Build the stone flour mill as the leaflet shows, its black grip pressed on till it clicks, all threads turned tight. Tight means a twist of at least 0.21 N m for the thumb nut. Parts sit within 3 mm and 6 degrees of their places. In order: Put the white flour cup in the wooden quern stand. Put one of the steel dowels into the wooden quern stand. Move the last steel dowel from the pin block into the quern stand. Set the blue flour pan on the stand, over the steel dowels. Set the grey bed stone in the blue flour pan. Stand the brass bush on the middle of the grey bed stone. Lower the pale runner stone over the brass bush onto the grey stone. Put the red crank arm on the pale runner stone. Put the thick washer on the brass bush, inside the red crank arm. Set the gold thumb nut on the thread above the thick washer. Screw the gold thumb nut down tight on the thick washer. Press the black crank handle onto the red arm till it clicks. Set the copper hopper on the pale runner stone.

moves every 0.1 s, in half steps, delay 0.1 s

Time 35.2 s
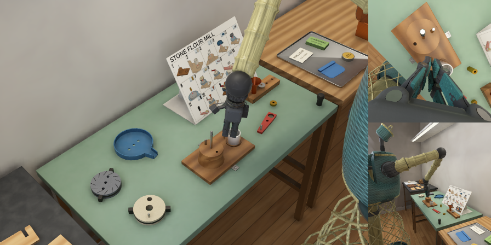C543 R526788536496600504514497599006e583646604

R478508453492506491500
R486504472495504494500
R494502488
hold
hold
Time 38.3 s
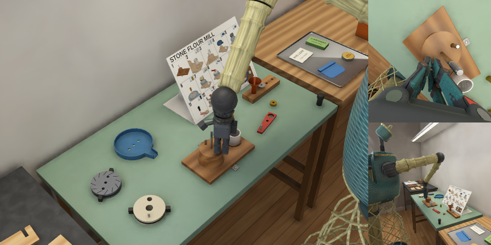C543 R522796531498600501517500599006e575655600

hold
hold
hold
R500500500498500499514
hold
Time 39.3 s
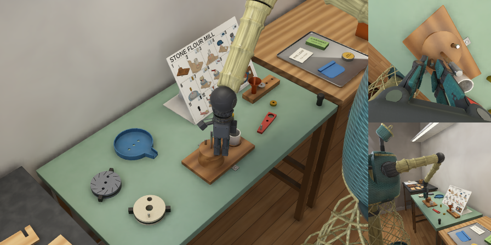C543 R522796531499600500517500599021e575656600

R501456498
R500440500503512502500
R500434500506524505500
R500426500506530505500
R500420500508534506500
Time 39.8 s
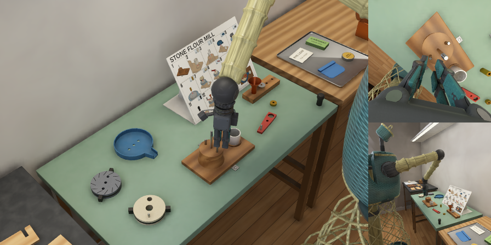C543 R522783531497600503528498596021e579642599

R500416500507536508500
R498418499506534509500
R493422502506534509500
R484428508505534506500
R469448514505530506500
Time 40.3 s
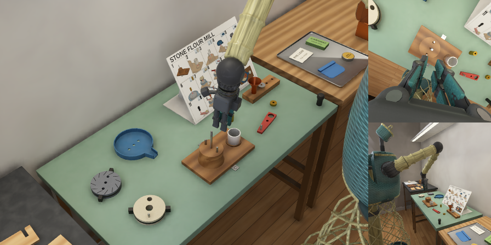C543 R521760531491599510558497581021e586625596

R456474522504526508500
R441506528503526510500
R432528533503528510500
R425544536504518505500
R421554538502506501510
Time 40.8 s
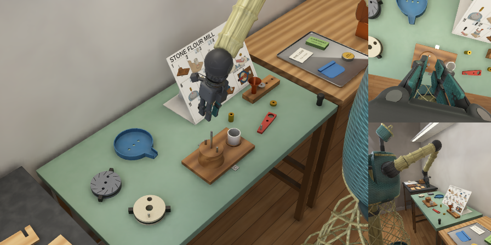C543 R506759539487598516577500564021e580628593

R418558538
R418558541
R418556541
R420556539
R418558538
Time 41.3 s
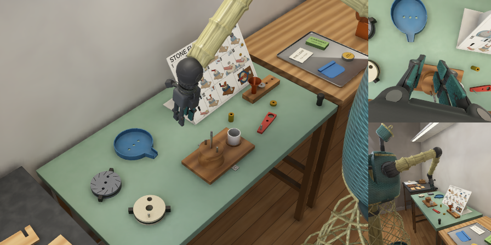C543 R482776551488598516578499563031e570646591

R418558538500498503500
R418556538
R420556539
R427554537
R438548536
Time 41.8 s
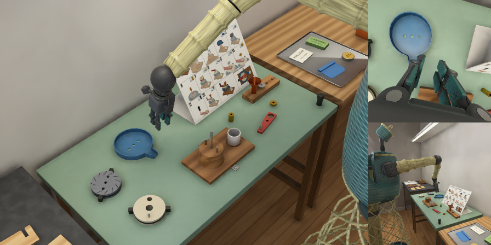C543 R462789561488598516578499563031e561667586

R457536530
R477526527
R496524522
R508528516
R508528509
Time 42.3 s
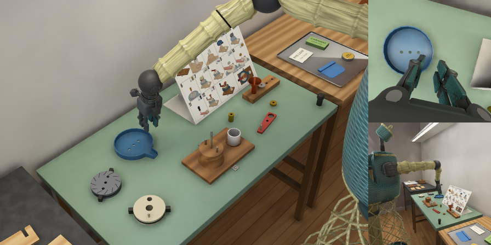C543 R455799568487598516578500563031e560677585

R505524504
R503516500
hold
hold
hold
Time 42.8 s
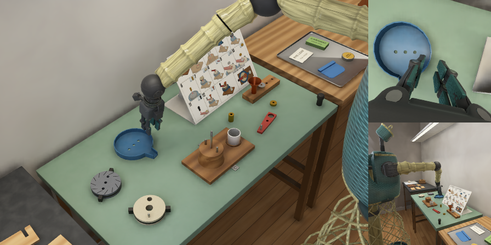C543 R456803569487598517577500563031e559679585

R495514504
R487530507500498500500
R487542507
R490540507
R494532505
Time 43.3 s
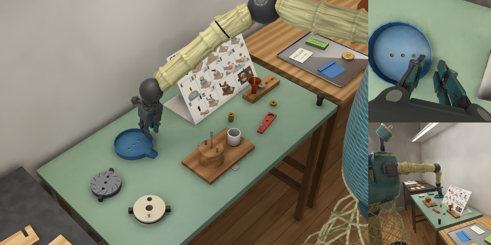C543 R453812571487598516577499564031e558687583

R496520505
R499512502
hold
hold
R501498498500500500469
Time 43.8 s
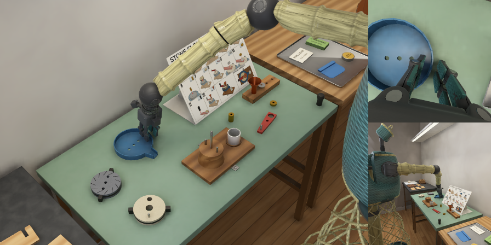C543 R453814571487598516577500564031e558690582

hold
hold
hold
hold
hold
hold
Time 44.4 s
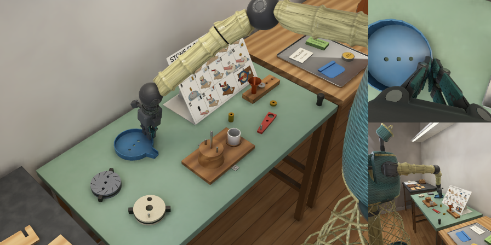C543 R453814571487598517577499564007e558690582

hold
R510482497498492499500
R520460493498484499500
R531436489498474499500
R542422484497466498500
R548414484498464496500
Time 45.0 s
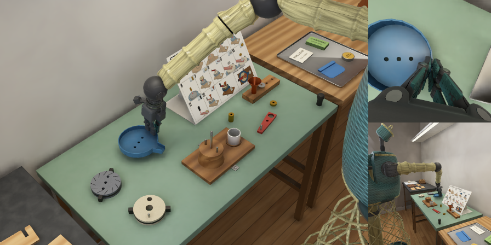C543 R459802569485598513564499577007e563677590

R552416482498464496500
R556420480498462496500
R560422478498462496500
R564424476497462498500
R567428475497462498500
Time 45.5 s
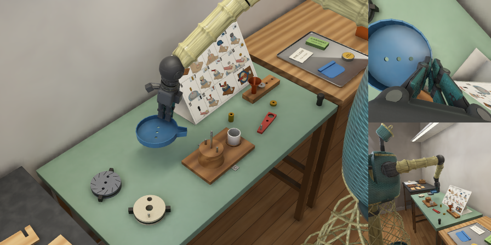C543 R475780563484598507533498595007e576658601

R572434475497462498500
R576440473498462499500
R579448472498462499500
R583456470498462499500
R587466468498462499500
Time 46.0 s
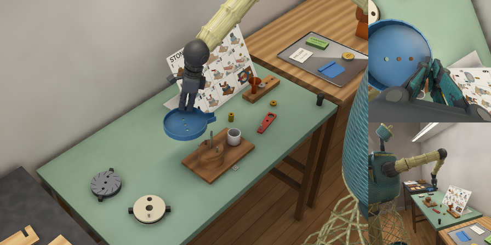C543 R498764555482598500493499600007e591645611

R591474466500462500500
R593490468499462502500
R590504468499464502500
R580516471499468502500
R565522477499472502500
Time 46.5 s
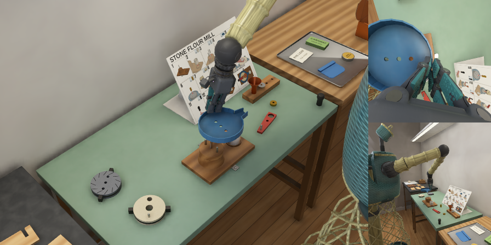C543 R521764547480598494461498592007e604640618

R545520484500480500500
R528516489498488499500
R513508493498494499500
hold
hold
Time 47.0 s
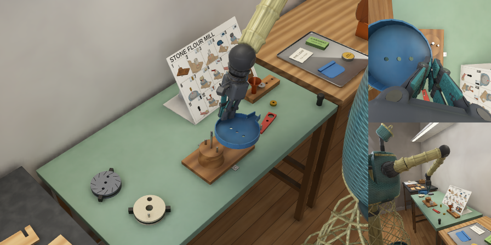C543 R526767545481598493454498589007e606642620

hold
R480500507
R459504514
R441508521498500499500
R433508525
R432506526
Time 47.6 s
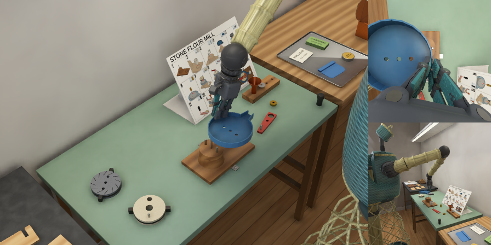C543 R515769549482598492454499589007e602645618

R440506522
R456510514
R476512509
R490508503
hold
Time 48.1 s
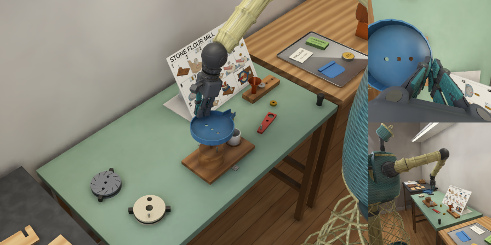C543 R505771553482598492454498589007e597649616

R501498498
hold
hold
R501504498
R501508498
R500510500
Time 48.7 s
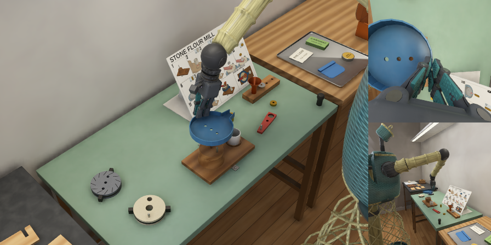C543 R505772553481598492454498589007e597649616

R500510500
R501510498
R501510498
R500510500
R498510499
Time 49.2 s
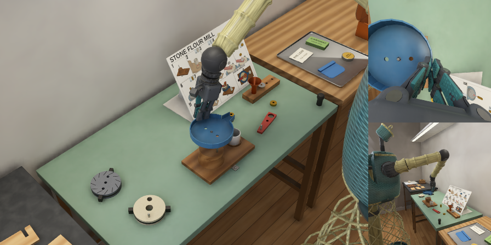C543 R505776553481598492454498589007e596651616

R498508499
R500510500
R501510498
R501510498
R500510500
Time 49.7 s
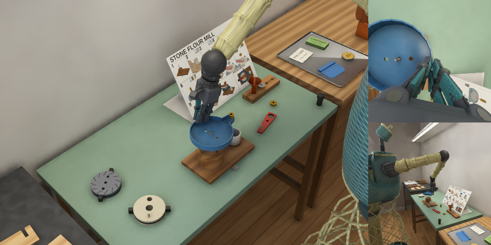C543 R505778553481598492454498589007e595653616

R500510500
R500510500
R500510500
R501510498
R501510498
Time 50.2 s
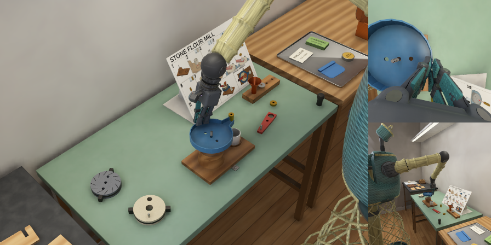C543 R504782553481598492454498589007e593655616

R500510500
R500510500
R501510498
R501510498
R501510498
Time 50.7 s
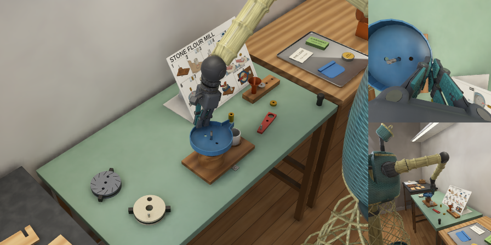C543 R505785553481598492454498589007e593657616

R500510500
R500510500
R498508499
R500508497
R501510498
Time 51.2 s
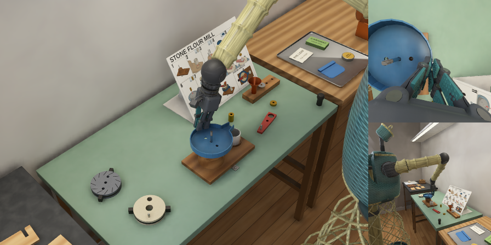C543 R504788553481598492454498589007e592658615

R500510500
R500510500
R500510500
R501510498
R501510498
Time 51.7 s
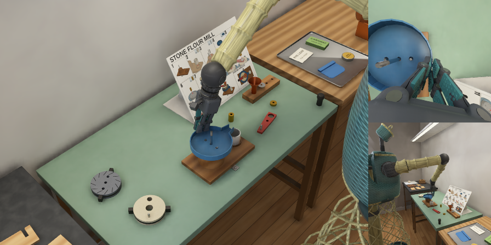C543 R504791553481598492454498589007e591660615

R501510498
R500510500
R500510500
R500510500
R501508498
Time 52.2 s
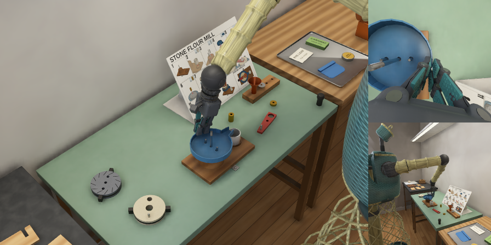C543 R504794553481598492454498589007e590662615

R500498500
hold
hold
hold
R501498498
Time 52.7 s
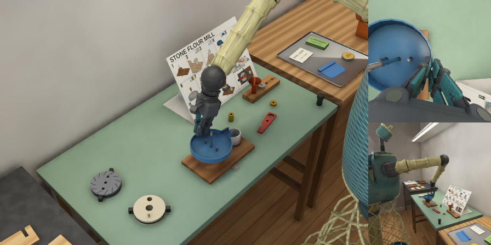C543 R505794553481598492454498589007e590662615

hold
R500500500500500500515
hold
hold
hold
R501500498
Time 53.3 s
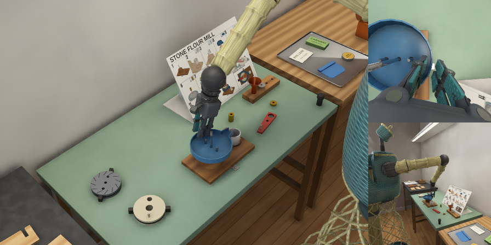C543 R505794553481598492454498589022e590662615

hold
hold
R503482500
R506462502500502500500
R512442501502512501500
R516430499502520504500
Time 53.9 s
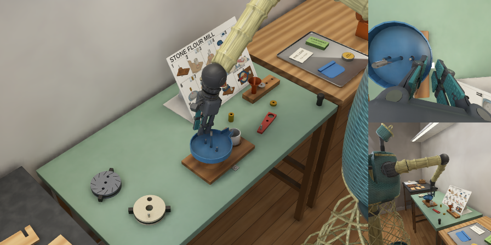C543 R506789553481598493455498589022e593657616

R518418496502526507500
R522412494502528507500
R526410492502530507500
R527410491502530507500e539440502
R530410490501530508500e543444503
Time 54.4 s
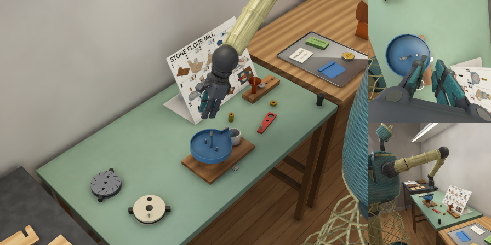C543 R512763552473596501483494598022e602639616

R532416491501528508500e543446503
R532430491501524508500
R530448490501518506500
R526470492500512503500
R519484495500510503500
